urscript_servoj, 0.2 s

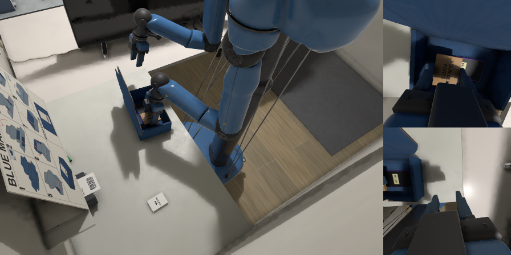R joints 4 -12 127 7 -105 -32, 384 -208 943, 18 11 -98, 51 -86 0, 42. L joints -41 -14 113 -10 -94 59, 327 55 858, 19 7 -98, 33 -94 0, 59. Torso joints 759. Base. Camera 323 724 1877, -15 -50 -85, -99 11 11
servoj([0.0619, -0.2113, 2.2201, 0.1217, -1.8279, -0.5526]) # right
rq_move(140) # right
servoj([-0.7131, -0.2388, 1.9738, -0.1833, -1.6323, 1.0269]) # left
rq_move(94) # left
set_torso([0.759])
set_base([0.000, 0.000, 0.0000])

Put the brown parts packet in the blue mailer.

servoj([0.0630, -0.2113, 2.2196, 0.1220, -1.8273, -0.5537]) # right
servoj([-0.7129, -0.2406, 1.9020, -0.1820, -1.5566, 1.0404]) # left
rq_move(112) # left
set_base([0.000, 0.000, 0.0001])
